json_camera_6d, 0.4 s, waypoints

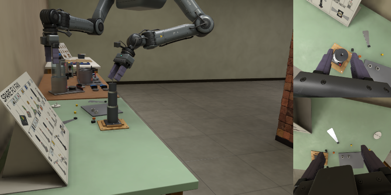R -469 -185 1272, -3 97 23, -61 -20 76, 94. L -156 -98 1240, -46 87 -18, -64 -19 74, 46. Base. Camera 438, 3 -97 -23
{"right": {"position": [-0.469, -0.185, 1.272], "rotation": [-0.789, 0.117, -0.603, -0.614, -0.200, 0.764], "gripper": 0.094}, "left": {"position": [-0.156, -0.098, 1.240], "rotation": [-0.608, -0.455, -0.651, -0.645, -0.195, 0.739], "gripper": 0.046}, "base": [0.000, 0.000, 0.000]}

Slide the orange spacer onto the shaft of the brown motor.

{"right": {"position": [-0.469, -0.184, 1.272], "rotation": [-0.789, 0.117, -0.603, -0.614, -0.200, 0.764], "gripper": 0.094}, "left": {"position": [-0.170, -0.135, 1.239], "rotation": [-0.452, -0.524, -0.722, -0.676, -0.326, 0.661], "gripper": 0.046}, "base": [0.000, 0.000, 0.000]}
